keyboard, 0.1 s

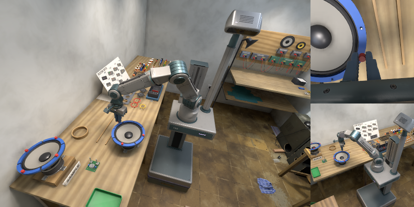R -172 690 675, 0 100 0, -92 0 39, 12. Base. Camera 848, 6 62 79, 99 -10 0

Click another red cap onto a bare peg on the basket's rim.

> a6 s10 x12
